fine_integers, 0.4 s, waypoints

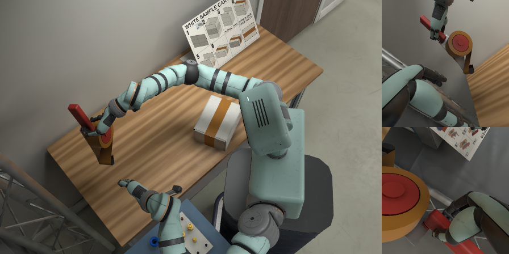R 663 0 433, 91 -7 -41, 4 100 -9, 16, tips 12 23 105, 16 53 105, 3 52 105. L 474 175 354, 32 -15 -94, -85 39 -35, 78, tips 13 6 105, 18 -84 106, 3 -85 106. Base. Camera 196 500 1419, 11 -48 -87, -99 -16 -4
66319,37,43324,-233,19922,-1154,1634,1233,2347,10464,1612,5284,10504,335,5198,10470,47445,17450,35375,-15757,24579,-4517,7790,1292,606,10457,1812,-8416,10588,327,-8472,10552,0,0,0

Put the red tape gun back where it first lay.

66605,84,43202,-263,19978,-1249,194,1348,5038,9440,1654,3269,9657,360,4559,10211,47750,17479,35233,-15681,24653,-4504,7756,1281,605,10402,1766,-8343,10616,329,-8408,10542,-51,50,-4
